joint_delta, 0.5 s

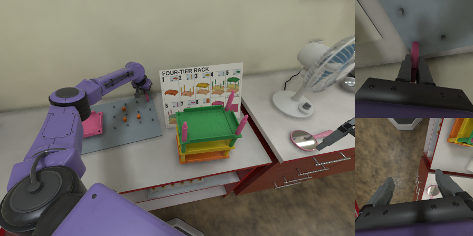R joints 154 56 51 117 89 112 -133, 401 -234 372, 0 0 -100, 56 83 0, 94. L joints 78 53 85 53 -74 -65 31, 656 505 72, 34 7 -94, -20 98 0, 17. Torso joints 831. Base. Head 27 51. Camera 118 34 691, 56 28 -78, 45 -89 0

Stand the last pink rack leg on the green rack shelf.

R500501500501500500500500 L589558507610515384575483 B500500500
